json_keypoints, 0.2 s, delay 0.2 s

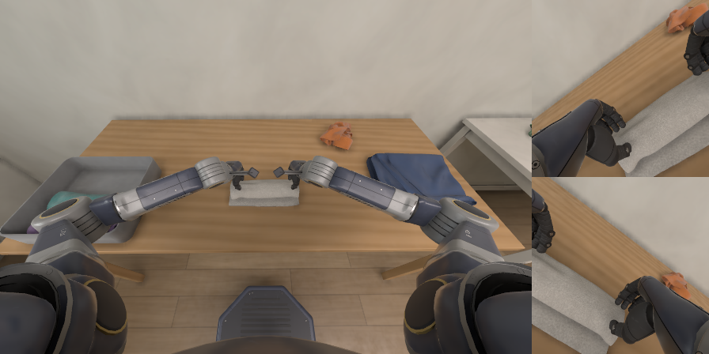R 517 -103 872, 2 9 -100, 100 5 3, 27, tips 15 26 124, 21 68 125, 4 68 125, -13 68 122, -27 71 109. L 515 100 872, 2 -9 -100, -100 5 -3, 27, tips 15 -26 125, 21 -68 125, 4 -68 125, -12 -69 122, -28 -70 109. Base. Head 0 52. Camera 110 0 1423, 62 0 -79, 0 -100 0
{"right": {"points": [514.3, -113.5, 991.3, 493.8, -104.2, 871.2, 540.7, -101.8, 872.5], "thumb": [14.6, 25.6, 124.4], "index": [21.1, 67.6, 125.2], "middle": [4.3, 67.6, 125.4], "ring": [-12.9, 68.1, 121.8], "little": [-27.1, 70.8, 109.4]}, "left": {"points": [511.8, 110.6, 991.2, 491.1, 100.7, 871.0, 538.4, 98.6, 872.4], "thumb": [14.9, -25.8, 124.6], "index": [21.2, -68.0, 125.3], "middle": [3.7, -68.4, 125.4], "ring": [-12.5, -68.8, 121.9], "little": [-27.8, -70.4, 109.5]}, "base": [0.0, 0.0, 0.000], "head": [-0.002, 0.902]}

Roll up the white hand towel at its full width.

{"right": {"points": [527.8, -113.4, 985.3, 494.1, -104.4, 866.5, 555.2, -101.3, 865.2], "thumb": [14.6, 15.6, 124.4], "index": [21.1, 77.6, 125.2], "middle": [4.3, 77.6, 125.4], "ring": [-12.9, 78.1, 121.8], "little": [-27.1, 79.8, 109.4]}, "left": {"points": [524.7, 109.7, 984.4, 490.8, 101.3, 865.6, 551.9, 98.0, 864.2], "thumb": [14.9, -15.8, 124.6], "index": [21.2, -78.0, 125.3], "middle": [3.7, -77.4, 125.4], "ring": [-12.5, -78.8, 121.8], "little": [-27.8, -80.4, 109.5]}, "base": [0.1, 0.0, 0.000], "head": [0.000, 0.902]}
